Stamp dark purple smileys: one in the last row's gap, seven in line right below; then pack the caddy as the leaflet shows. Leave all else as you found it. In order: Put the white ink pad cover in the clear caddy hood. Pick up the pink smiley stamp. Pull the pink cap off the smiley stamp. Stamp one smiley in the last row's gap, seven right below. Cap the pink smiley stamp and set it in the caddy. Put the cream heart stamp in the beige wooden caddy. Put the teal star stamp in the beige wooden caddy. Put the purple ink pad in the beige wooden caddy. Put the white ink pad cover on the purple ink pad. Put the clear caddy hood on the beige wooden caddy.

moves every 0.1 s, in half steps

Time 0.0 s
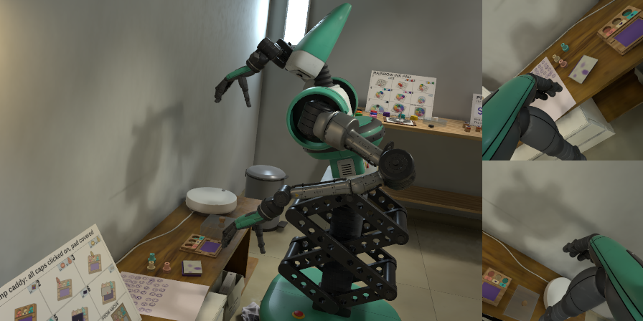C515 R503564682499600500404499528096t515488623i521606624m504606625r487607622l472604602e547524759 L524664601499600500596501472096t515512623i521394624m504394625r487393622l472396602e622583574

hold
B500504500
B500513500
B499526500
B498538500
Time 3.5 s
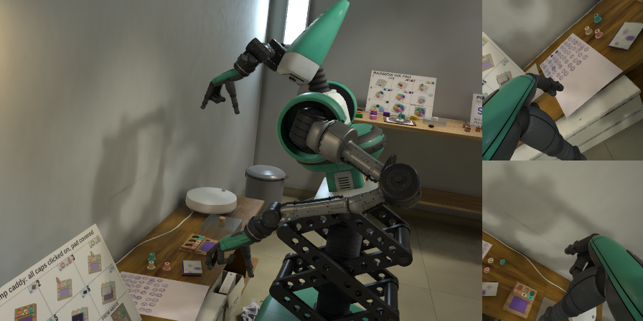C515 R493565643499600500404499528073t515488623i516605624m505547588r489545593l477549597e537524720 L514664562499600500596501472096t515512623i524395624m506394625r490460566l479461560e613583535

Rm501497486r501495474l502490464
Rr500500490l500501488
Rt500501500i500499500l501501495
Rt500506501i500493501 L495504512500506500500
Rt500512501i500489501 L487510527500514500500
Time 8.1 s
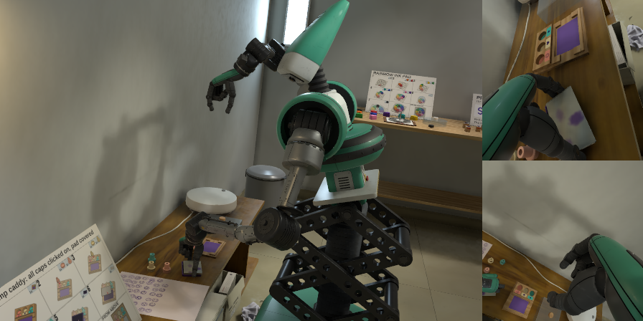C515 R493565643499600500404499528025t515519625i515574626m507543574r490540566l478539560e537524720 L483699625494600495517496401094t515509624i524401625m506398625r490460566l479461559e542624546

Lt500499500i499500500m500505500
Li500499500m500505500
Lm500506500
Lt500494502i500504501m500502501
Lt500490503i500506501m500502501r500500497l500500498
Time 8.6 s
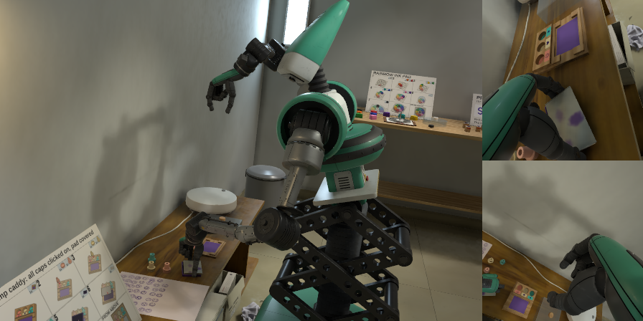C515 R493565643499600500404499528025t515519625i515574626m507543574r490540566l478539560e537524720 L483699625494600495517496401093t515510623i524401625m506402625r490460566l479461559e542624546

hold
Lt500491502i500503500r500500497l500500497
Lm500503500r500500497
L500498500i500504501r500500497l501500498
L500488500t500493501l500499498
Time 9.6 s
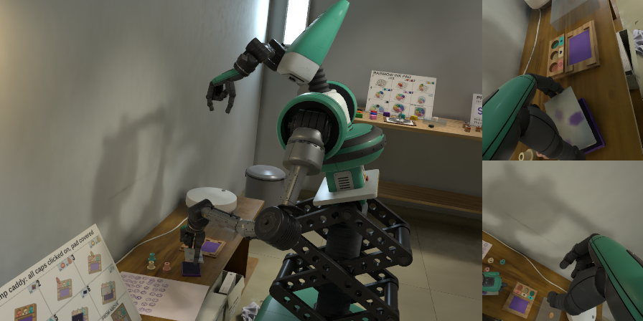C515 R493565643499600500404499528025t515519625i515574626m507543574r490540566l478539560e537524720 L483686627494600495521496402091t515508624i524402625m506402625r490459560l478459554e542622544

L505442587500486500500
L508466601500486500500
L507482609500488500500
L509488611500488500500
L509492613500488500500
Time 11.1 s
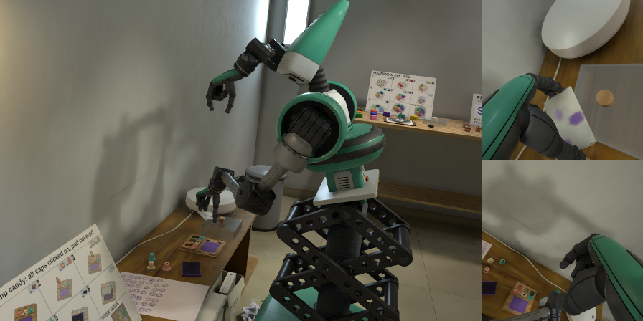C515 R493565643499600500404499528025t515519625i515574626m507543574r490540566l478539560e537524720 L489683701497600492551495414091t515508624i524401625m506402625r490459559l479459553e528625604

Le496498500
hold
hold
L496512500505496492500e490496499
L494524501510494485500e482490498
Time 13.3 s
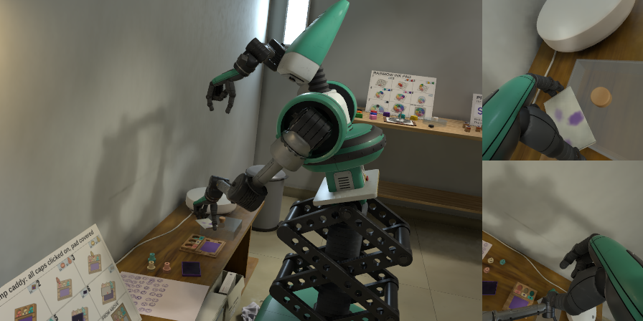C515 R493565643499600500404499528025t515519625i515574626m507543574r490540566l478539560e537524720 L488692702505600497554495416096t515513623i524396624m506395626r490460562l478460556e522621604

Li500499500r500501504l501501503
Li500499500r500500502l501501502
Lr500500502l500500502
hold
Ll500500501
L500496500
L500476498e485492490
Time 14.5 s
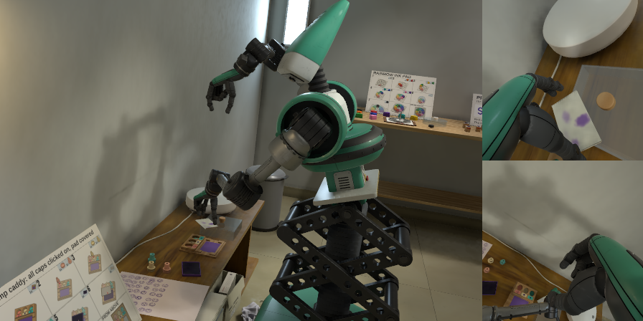C515 R493565643499600500404499528025t515519625i515574626m507543574r490540566l478539560e537524720 L488686702504600497554495416096t515512623i524394624m506395625r490460566l478461560e518619602

L496482483500496500500t500491502i500509501m500505500
L488466461500492500500t500485502i500515501m500511500
L477468429500490502500i500514501m500512500
L471480405498490500500t500491500i500512500m500512500
L467488390498488500500i500512500m500512500e490502400
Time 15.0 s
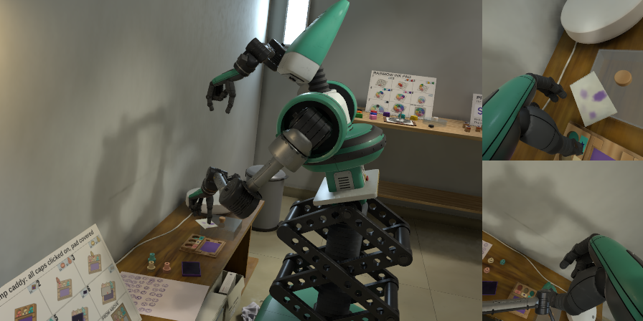C515 R493565643499600500404499528025t515519625i515574626m507543574r490540566l478539560e537524720 L484680689504600497560496420072t515496626i524411626m506407625r490460566l478461560e516621589

L467490388500488500500t500498498i500511500m500512500e492496401
L467492390500488500500t500493500i500512500m500512500e498492403
L465494390498488500500t500488500i500505500m500511500e503488406
L465498388498486500500t500488500i500505500m500505500e507482410
L465500388500486500500t500490500m500504500
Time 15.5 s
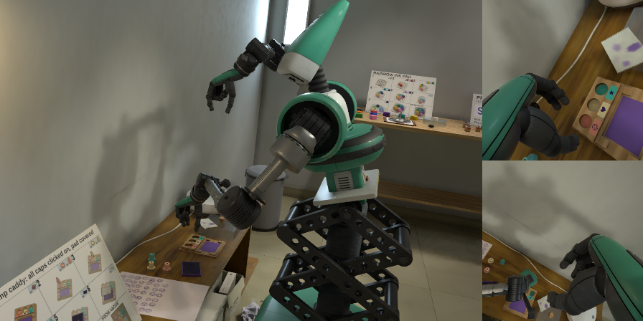C515 R493565643499600500404499528025t515519625i515574626m507543574r490540566l478539560e537524720 L475678661503600498568496427046t515486625i524425626m506425626r490460566l478461560e516619564

L467506388500488500500t500499500i500504500m500503500r500500499l500500499
L467508390498488500500t499500500i500501500m500502500r500499500l501500500
L467510390498488500500t500499500r500499500
L467510390500488500500t500493499i500502499m500502499r500500499l500500499
L465512392500488502500t500497500i500499500m501500500r500501500l500500501
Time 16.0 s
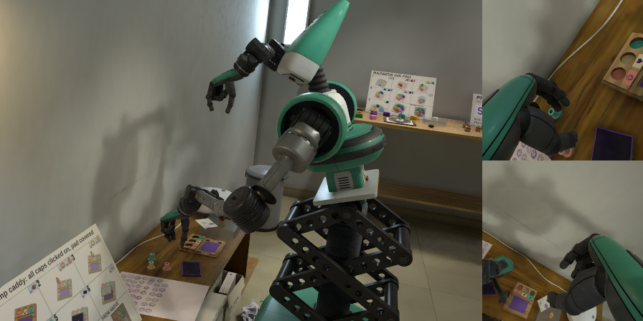C515 R493565643499600500404499528025t515519625i515574626m507543574r490540566l478539560e537524720 L466680630503600498576496436036t515480624i524429625m506428625r490460565l479461559e521612544

L470518401500488500500l500500501e513464447
L479532430498490500500m500499500r500500501l500500501
L490538463500492500500
L497530488
hold
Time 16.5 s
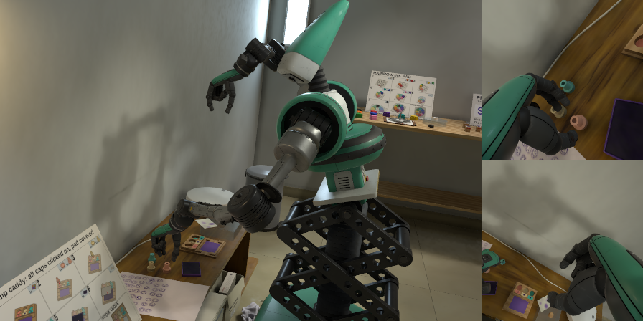C515 R493565643499600500404499528025t515519625i515574626m507543574r490540566l478539560e537524720 L461687618503600498581497441038t515480625i524427626m506427625r490460566l478461560e524608537

hold
hold
hold
L500514502t500496500i500504500m500502500
L500528502t500491500i500509500m500508500
L502536502t500487500i500513500m500511500
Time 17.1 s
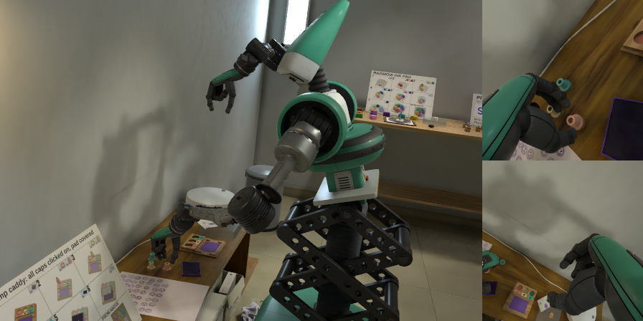C515 R493565643499600500404499528025t515519625i515574626m507543574r490540566l478539560e537524720 L461691618503600498581496441027t515475625i524433626m506432625r490460566l478461560e524609539

L500534500t500488500i500509500m500512500
L500528500t500495500i500507500m500505500
L500518498i500502500
L500508500t501494498i499505499m500502499r500500499l500500499
Lt501489496i499506498m500505498r500500497l501500497
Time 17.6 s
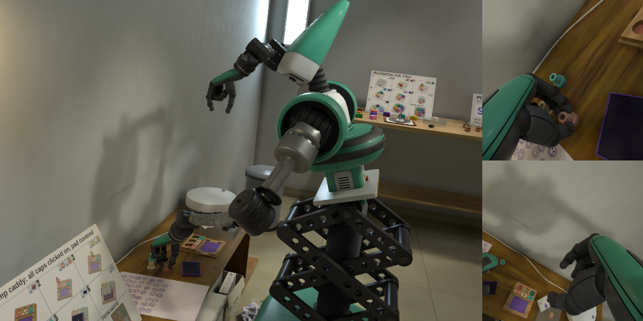C515 R493565643499600500404499528025t515519625i515574626m507543574r490540566l478539560e537524720 L461696618503600498581497441011t515466624i524441626m506439625r490460566l478461560e524612541

Lt501488496i499506498
Li499507498m500506498r500500497l501499497
Lr500500497l501500497
Lr500500497
Lr500500497l500500498
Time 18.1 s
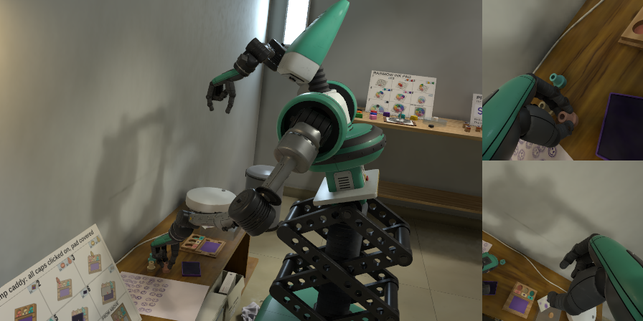C515 R493565643499600500404499528025t515519625i515574626m507543574r490540566l478539560e537524720 L461696618503600498581497441009t515465624i524442626m506440625r490460561l479461555e524612541

Lt501491497i499505498m500504498r500500497l500500498
Lt501492498l500500498
Li499504498r500499498l500499498
R500502502 L500498500t501492498
R499522512494500501500 L500484500r499499499l500499499
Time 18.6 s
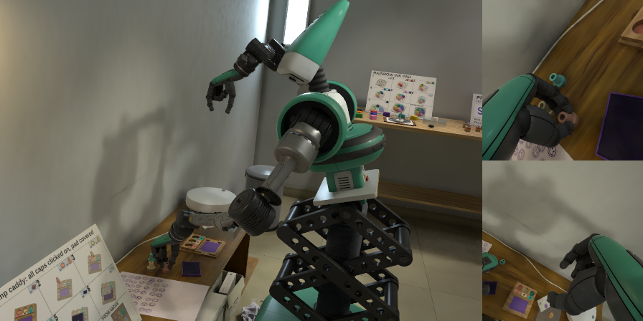C515 R493565643499600500404499527025t515519625i515574626m507543574r490540566l478539560e537524720 L461696618503600498581496441009t515466624i524442625m507440625r491459558l479460552e524612541

R496546524488500503500 L502470502500498500500
R494570538481500504500 L509464509508494497500r499499499l500499499
R493586546475500506500 L520468516517490492500
R493596550473500505500 L532468525525488486500t501491497r500499499
R491600547473500505500 L541466534530486485500
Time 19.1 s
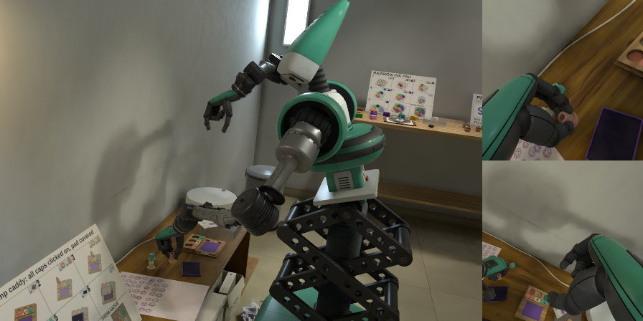C515 R491585653495598481404500527025t515519625i515574626m507543574r490540566l478539560e541537736 L466687622509599511584499446009t515466624i524442625m507440625r490458557l478459551e526610537

R493600546471502507500 L546466539534484483500
R494602544469502507500e556578566 L548468541534482483500t501489497i498506498m499505498r500498499
R496602540469500507500 L548468541534482483500t501488496m499506498
R496604538471500507500 L548470541532484483500t501487496i498507498e525504490
R497604532475500506500 L544472543534484483500e524508496
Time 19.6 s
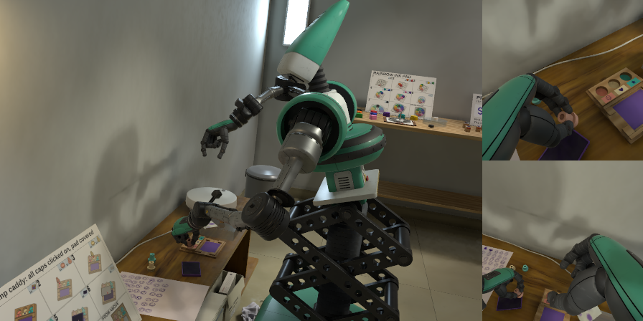C515 R489611662489590457404502527025t515519625i515574626m507543574r490540566l478539560e555557752 L479679634519589541591500459009t515465624i523442625m506440625r490457556l478459551e533611534

R497606528481500504500 L539478548534484483500t501487496m500506497e528518503
R498608524485502505500 L533486552532484483500e531530515
R496608522487502505500 L525492555530484485500t501488496e530536525
R496608516485502505500 L517496548525486488500e525530527
R499604510486500503500 L512500537519490492500t501489497i499506498e520524522
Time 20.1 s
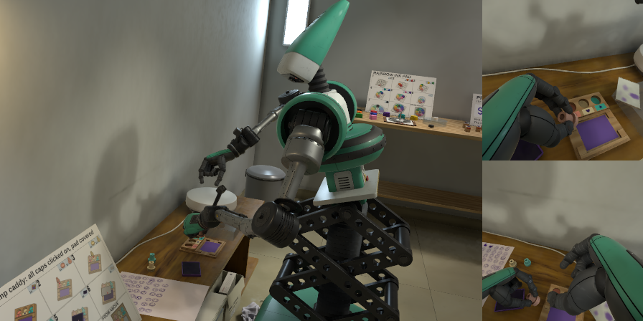C515 R488639667487583446404502527025t515519625i515574626m507543574r490540566l478539560e563573755 L486676647522573565596497471009t515465624i523442625m506440625r490457556l478459551e540618538

R502582502490500503500e533582493 L506500519m500505498
R500560500492500503500e551604489 L503502506504498498500
R500548502494502503500e564608482
R500546504494502503500e563596474 Lt501490497
R500548502494502503500e562590466 Lt500492497i499505498m500504498
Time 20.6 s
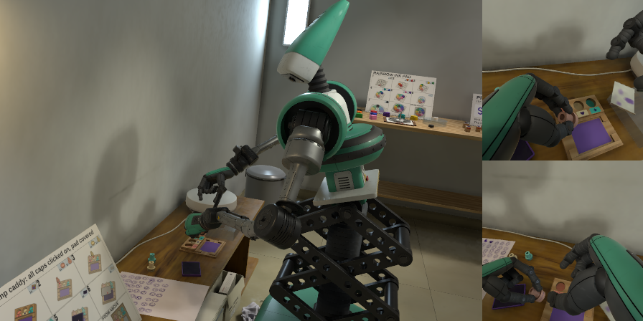C515 R489652667486579440404503526025t515519625i515574626m507543574r490540566l478539560e575595752 L486676649522571567596496473009t515465624i524442625m506440625r490457556l478459551e541619539

R500564500492502503500e563590456
R502580500490502503500e559584450 L500500500i499504499
R501590492488502503500e548578440 Lt501489497i499505498m500505498
R496590476488502503500e533574433 Lt502486496i499507498m500507498
R492570461490500503500e517564433 Lt502485495m500507497
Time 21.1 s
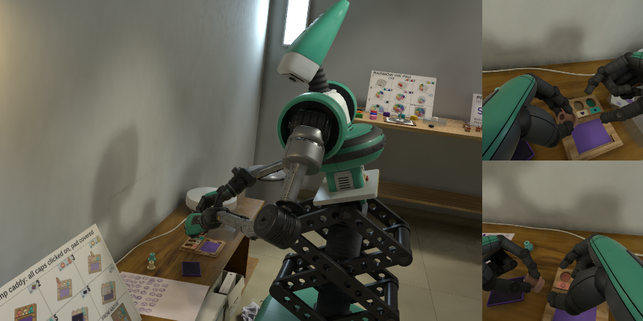C515 R488674664484572433404503527025t515519625i515574626m507543574r490540566l478539560e587615739 L486676649522571567596496473009t515465624i524442625m506440625r490457556l478459551e541619539

R490544457494500503500e508550440 Lt501486495
R491518467e504532458 Lt501488496m500506497
R498508484 Lt501490497i499505498
Lt501491497m500505498
hold
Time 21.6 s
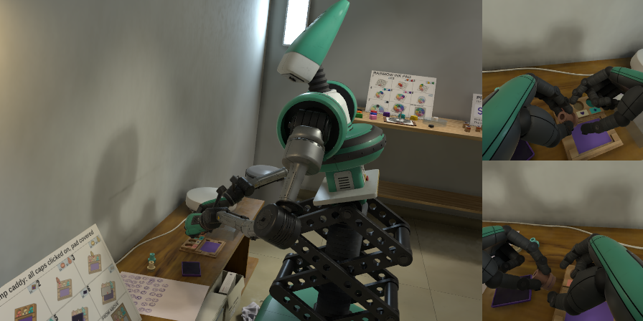C515 R487678659483571432404503527025t515519625i515574626m507543574r490540566l478539560e588622731 L486676649522571567596496473009t515465624i524443625m507440625r490457556l478459551e541619539

hold
R500498500498500500500 Lt501490497
R500498496t500506500i500496500 Lt501489497m499506498
R503500486500502500500t500508500i500494500e510514481
R504502478500502498500e517522468
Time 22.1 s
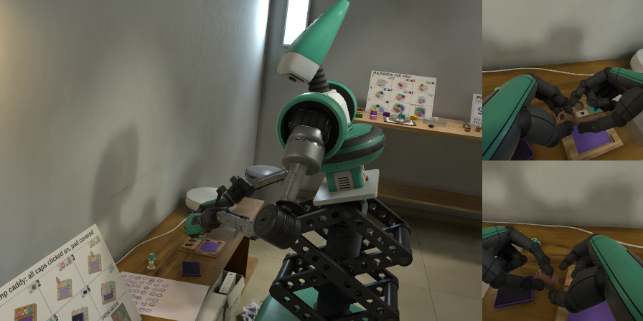C515 R487678657483571431404503527017t515525625i515570626m507543574r490540566l478539560e589623729 L486676649522571567596496473009t515465624i524443625m506440625r490457556l478459551e541619539

R504506480t500506500i500494500e515520469
R499508488t500506500i500494500e506512479 Lt501491497
Rt500500499i500494500 Lt501492498i499504499m500505498
Rt500502499i500498499 Lt501495498i499502499m500503498
Rt501509498i501493498m499500499r500500499l501501499 Lt501495499r500500501
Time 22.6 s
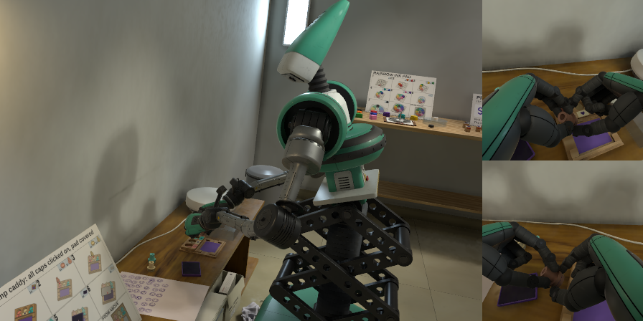C515 R488679655483571431404504527012t515527625i515565626m507543574r490540566l478539560e590626725 L486676649522571567596496473009t515465624i524443625m506440625r490457556l478459551e541619539

Rt502516496i502489496m500500497r500500497l501500497 Lm500503499r500501501
Rt502517495i502486496 Lt501493498i499503499m500504499l500500501
Rm500500497r500500497l501500497 Lt501491497i499505499m500505498
Rt502515496m500500497r500500497l501500497 Ll500499500
Rt501509498i501491498m500500497 Lt501492498r500499499l500500499
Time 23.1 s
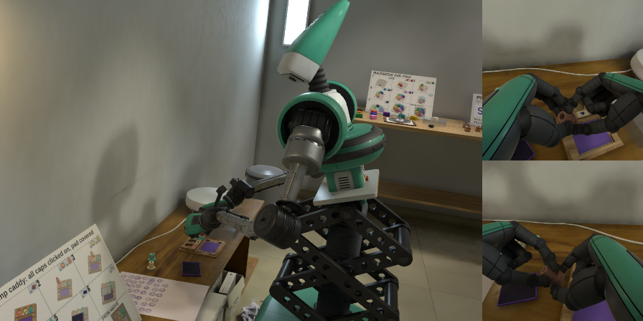C515 R488679655483571431404504527009t515530624i515564625m507544570r490540561l479539556e591626725 L486676649522571567596496473009t515465624i524443625m506440625r490458557l478458552e541619539

Rt501506499i501494499m500500497r500500497l500500498 Lt501493498i499504498
Rm500500497r500500497l500500498
Rm500500497r500501498l500501498 Li499503499
Rt501508498m500500497
Lt501491497i499504499
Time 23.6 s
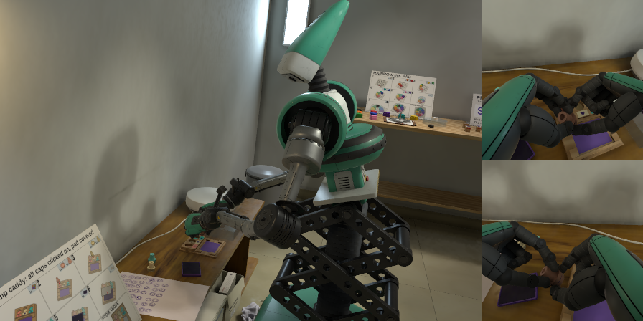C515 R488679655483571431404504527010t515529625i515564626m507544566r491540559l479540553e591626725 L486676649522571567596496473009t515465624i524442625m506440624r490457556l478458551e541619539

Rm500501499r499501499l500501499
R500498498
R498498498
hold
Rt502508498i501493498r500501500 Li499505498m500506498
Rt502509498i501491498r500501499 Lt501489497i499506498
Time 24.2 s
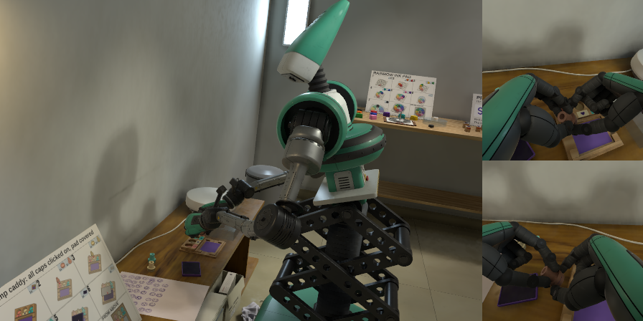C515 R487679655483571431404504527010t514529624i515564626m507545565r490541558l479541552e590626725 L486676649522571567596496473009t515465624i524443625m506440625r490457556l478458551e541619539

Rt502511497i501489497m500500499l500501499 Lt501487496i499507498m500508497
R500502500t502514496i502488496r500501499 L500498498
R502504504t502515496i502487496r500501499e507504495 L500496496
R503506506m500500499e511506493 L499492494t501489497i499505498m500507497
R503510510t501511497i501492498e511504493 L497490494t501491497m500506497
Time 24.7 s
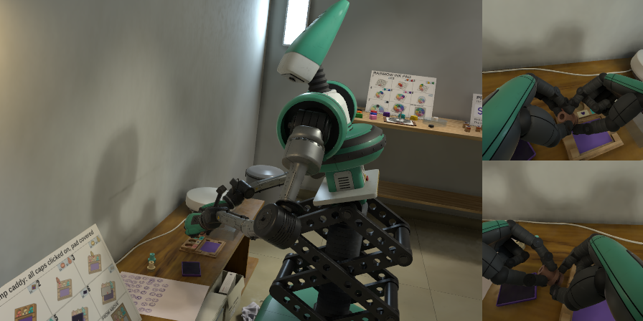C515 R488680655483571431404504527009t515530624i515563625m507545564r490543556l478542551e591627724 L486675648522571567596496473008t514465624i524443625m506440625r490457556l478458551e541619539

R501508506t501507498i501495498 L497492494t501492498i499504499m500505498
Rm500500501 Li499503499
Ri501493498r500500501l500499501 Lt501492498
Lt501493498
Lt501494499i499503499m500504499
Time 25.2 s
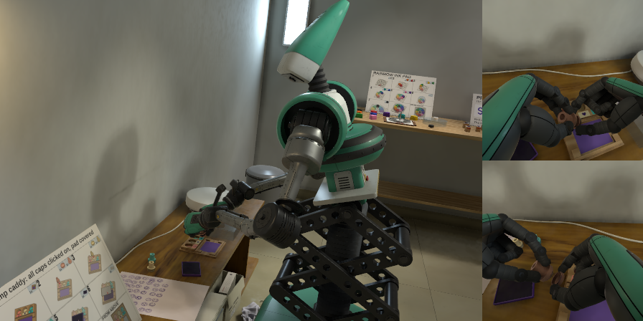C515 R488681656483571431404504527010t516530624i515565625m507545564r490543557l478541552e592627723 L486674648522571567596496473009t515465624i524443625m506440625r490457556l478458551e541618538

R507506511506498501500 L501502494494500501500
R516516524514496499500e520500498 L500506484485500505500t500495498i499502499r500500501l501500501
R521526534522496500500e529504491 L499512474475500508500t500496499m500503499r500501501
R523532534526496499500e530506485 L499518468469500509500t500497499i500501500m500502499r500501502l501501502
R517542530520496500500e524510478 L498522464465500511500t500496499r500501502l501501502
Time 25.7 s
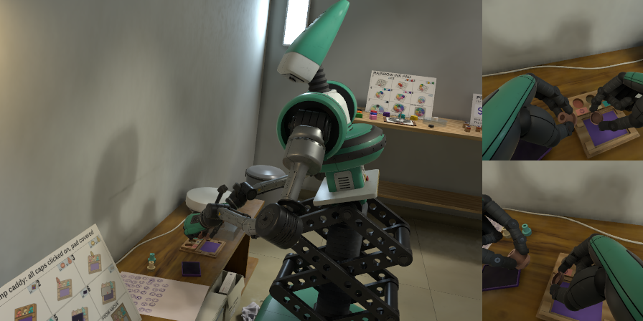C515 R491686663485579441403501525010t516530624i515565625m507545564r490543557l478541552e596627722 L485677643519581556596496473010t515466624i524443625m506440625r490458557l478459552e542618537

R512552521e519512470 L498522462465500513500t500495499
R507550513t500507498m500500501l501500500e511512471 L498522460463500512500t500496499
R502536504502500500500t500508498i502491498e504510476 L498522462463498510500t500497499i499502499r500501501l500500501
R502528500m500500499r500500499l501501499e500508482 L498522462463498510500
R500522500t500506499i501493499m500500499e500508484 L498522462463500510500i499501499r500501501l500500501
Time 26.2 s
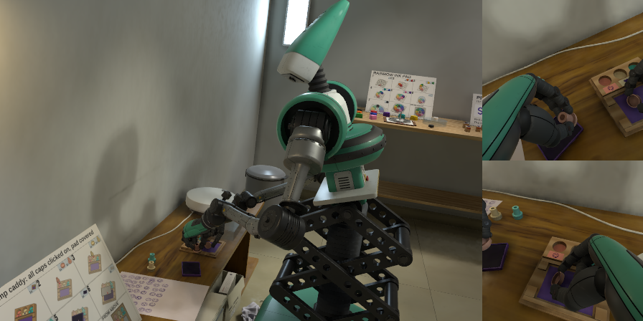C515 R493697665486582444403500524010t515530624i516564625m507545564r490543557l478541552e599630716 L484683631509596528597498475010t515466624i524443625m506440625r490459559l479460554e544619538

R500514500i500493498e501504488 L498522464465500513500t500496499
Rt500508498i500492498m500500501l500500501 L497522468467500511500t500494498i500502499m500503498
Rt500510497i501491497m499500500 L499518474473500507500t501493498i499503499m500504498r499499499l500500499
Rt500511497i502489497l500499500 L498512480481500506500t501492498i499504499r499499498l500499498
Rt500513497i502488497l500500499 L501508488490500503500t501491498m500505498
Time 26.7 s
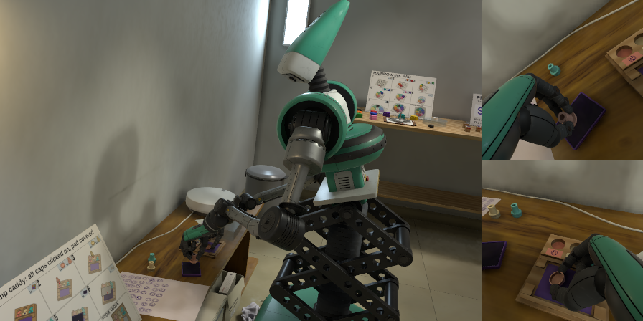C515 R493698666486582444403500524010t516530624i515564625m506545564r490543557l478542552e599630715 L483688623501600503597500476009t515466624i524442625m506440624r490458559l478459554e544621540

Rt500514496i502486496m500501499 Lt500490497i499505498r500499498l500499498
Rt500515496 L500500500498500500500t500491497r500499498
Ri502485495 Lt500492498i499504499
Rr500501499
Rt500513496i502487496
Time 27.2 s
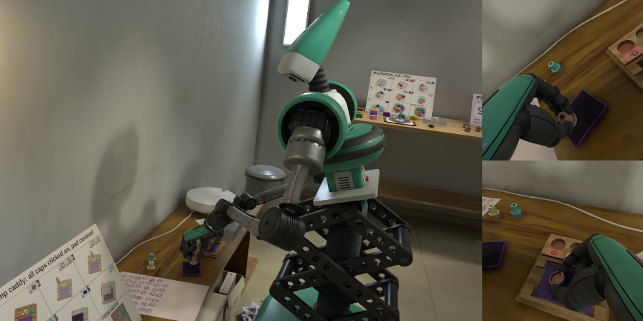C515 R493698666486582444403500524010t516530624i515563625m506545563r490543556l478542551e599630715 L484689622501600500597499476009t515465624i524443625m506440624r490457556l478458552e544621541

R502502500t500506499i501494499r499500500 L496508500502500498500t501493498m500504499
R502500500t500499500i500501500r500499501 L490520497506500497500t500494498i500503499
R500498500i500501500 L490520497t500495498i500502499m500503499
Rt500498500i500502500 L494514497t500496499r500500501l501500501
Rt500498500i500502500 L500516500r500500502l501501501
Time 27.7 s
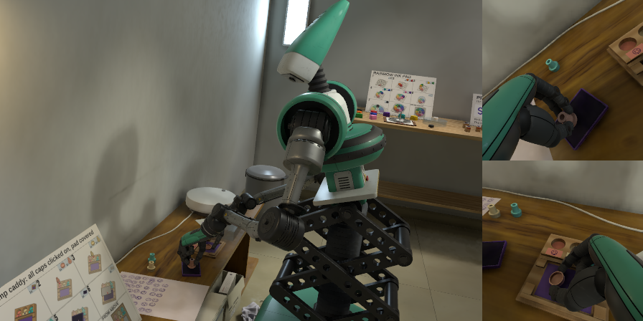C515 R493698666486582444403500524013t516528624i516565625m506545563r490542557l478542551e599630715 L482692622502600503597498476010t515466624i524443625m506440625r490457557l478458552e544621541

Rt500496500i500504500 L502524500t500494499
Ri500504500m500499505r500499504l501498504 L504522500
Rt499497500m500498507l500499503 L502510500
Rm500498507l501498506 Lt501493498m500503499r500500499
Rm500500506r500498504 Lt501492498
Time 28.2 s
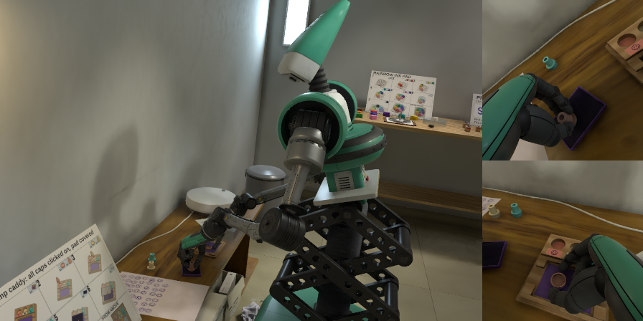C515 R493698666486582444403500524018t516524624i516570625m506543569r490541560l478540555e599630715 L482695622502600503597499476009t514466625i524443625m506441624r490458558l479459553e545622542

Ri499501500m500500502l500500503 Lt501492497i499502500l500499499
R500484500t500493500i500506500m500500502r500499503l500500502 L502496498r500500499
R500464500m500500502r500500502l500500502 L502480498m500504499r500499498l500499499
R502444502500504500500i500505500r500500502 L491472489
R504432504502508498500m500500502 L478472476t500494499
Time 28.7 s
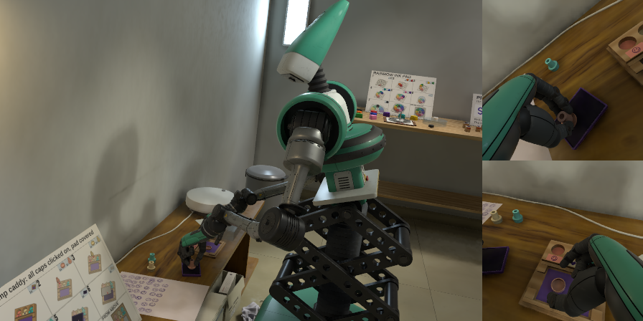C515 R493692666486582445403500525027t515517624i515576625m506543573r490540565l478539559e601630716 L482692621502600503597499476009t515465624i524442626m506440625r490457556l478458551e544621541

R516430526502512498500r500501501e545494490 L460484456
R527432553504516498500e562490486 L448492441
R538446578504518496500e568482499 L442500434t500494498i500502499m500503498r500501501
R543458591504518496500e562470518 L442502436t500496499i500501499m500502499l501501501
R545466597504518496500e559460534 L451506447t500497499r500501502l501501502
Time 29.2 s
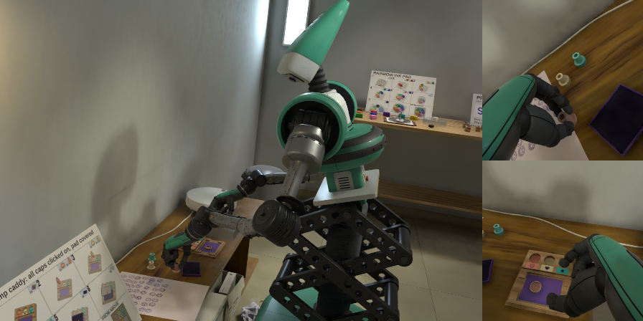C515 R500676680480584450408501538028t515517624i515577625m506543574r490541566l478539559e615626715 L469690607502600503597498476010t515466624i524443625m506440625r490458557l478458551e539614534

R546468599504518496500e557454538 L464504460t500496499r500501502
R547468597504516496500e555452538 L480504476t500494498i499502499m500504498
R547468597504516498500 Lt500493498i499503500
R545468597504516498500 L498500498t500492498r500499499l500500499
R545470597504518496500 Lt500491497i499504499m500505498r500499498
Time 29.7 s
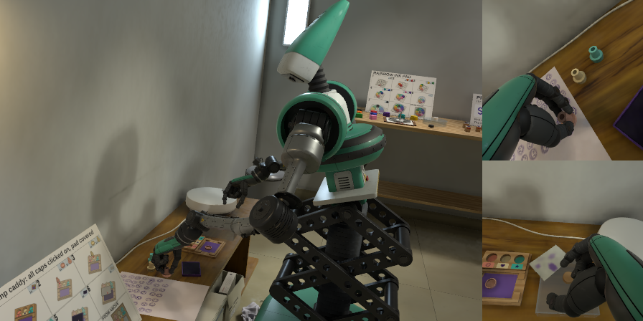C515 R512668706475586456414501552028t515517624i515577625m506543574r490541566l478539559e629613724 L464691602502600503597498476009t515466624i524442626m506440624r490458559l479459553e538612532

R545468597504518496500 Lt500492498l500499498
R545468597504516496500e543446514 Lt500493498i500503499m500504499r500499498
R545468597504516496500e539446510 Lt500494498i500502499
R544470599504518496500e538448506
R544468599506518497500 Lt500495498r500500501l500500501
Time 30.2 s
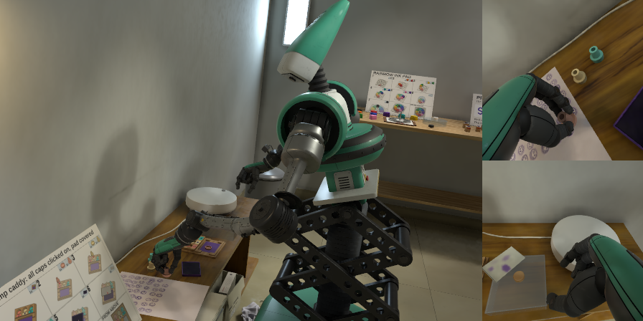C515 R524660730471589464423501564028t515517624i515577625m506543574r490541566l478539559e640599728 L464691602502600503597499476009t515466624i524443625m506440625r490457556l478458551e538612532

R546470599506518497500
R543470593504516498500 Lt500493498
R538474584504514498500 Lt501491498i499503499m500505498r499500500
R530478563504512498500 Lt501490498i499504499r499500499l500500499
R520486544502508498500
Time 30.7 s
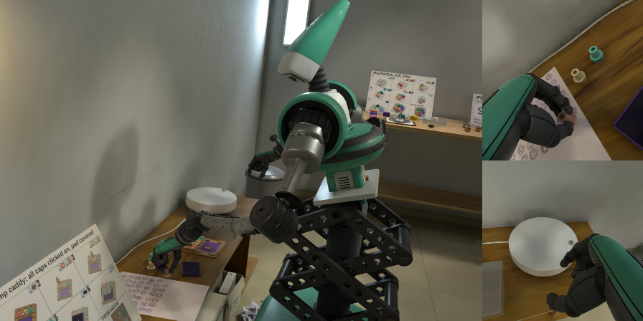C515 R534653753468590471433500574028t515517624i515577625m506543574r490541566l478539559e646589728 L464691602502600503597499476009t515465624i524443625m506440625r490457557l478458552e538612532

R512494523 Lt500492498i499503499
Lt500494498m500504498
Lt500495498i499502499l501500500
Lt500496499i500501500m500503499r500500501l501500501
R500498500 Lt500495499m500503499l501501502
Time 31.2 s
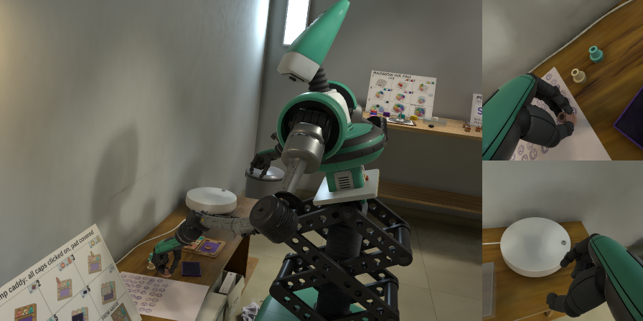C515 R535652756468591472434500575028t515517624i515577625m506543574r490541566l478539559e646587729 L464691602502600503597499476009t515466624i524443625m506440625r489457556l478458551e538612532

L500506500502500502500t500493498i500502499
L502516502502500504500t500494498
L502518502502500504500t500495498i499502499
L500514502r500501500
L500516500t500493498m500505498
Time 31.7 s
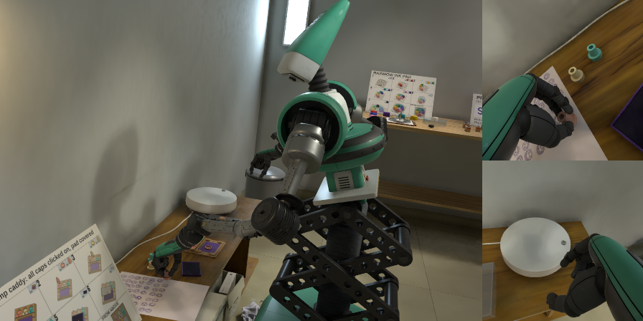C515 R535652756468591472434500575028t515517624i515577625m506543574r490541566l478539559e646587729 L464694602500600504597501476010t515466624i524442625m506440625r490457558l478459553e539613534

L502526500t500491498i499504499r500500499l500499499
L502522498t501490497m500506497
L502510500r500499498
Lt501488496l500500499
Lt501487496i499504499m500506498
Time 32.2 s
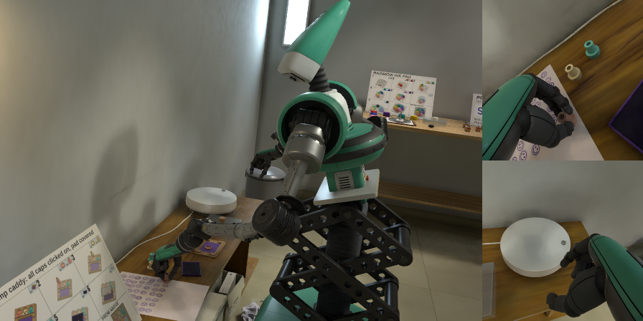C515 R535652756468590472434500575028t515517624i515577625m506543574r490541566l478539559e646587729 L464697602499600505597502476009t515466624i524443625m506441624r490457556l478458552e540615535

Lt501486496i499505499
L502496498
L502480498t501487496
L508474497t500489496i499504498e496484483
L520482496t500494498i500503499m500504498e504486482
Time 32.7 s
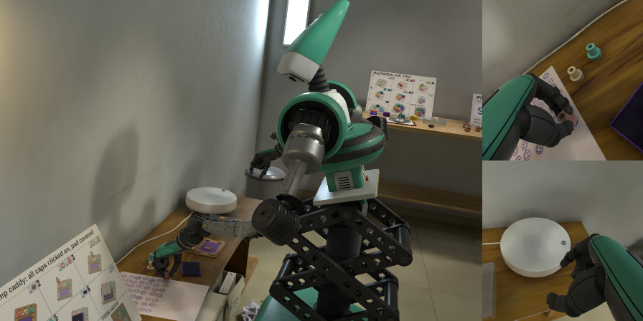C515 R535652756468591472434500575028t515517624i515577625m506543574r490541566l478539559e646587729 L465694602500600504597501476008t515465624i524443626m506440625r490457556l478458551e539613533

L529494495t500495498i500502499e512490485
L528498497t500496499i500501499r500500501l501500501e513494487
L520502498t500495499
L510508499t500493498i499502499
L502516498t500490497m500505498
